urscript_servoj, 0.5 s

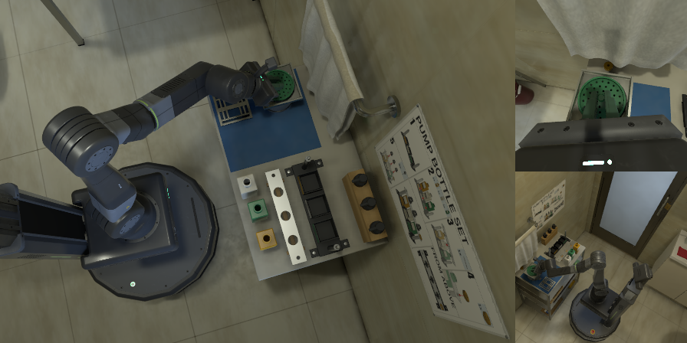R joints -35 21 96 -25 26 -145, 573 234 865, 62 20 -76, 32 -95 0, 13. Torso joints 218. Camera 417 -222 1984, 4 20 -98, 97 -22 0
servoj([-0.6068, 0.3586, 1.6818, -0.4366, 0.4527, -2.5254])
rq_move(226)
set_torso([0.218])

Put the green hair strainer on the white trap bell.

servoj([-0.6011, 0.3853, 1.7210, -0.4947, 0.3908, -2.4644])
rq_move(255)
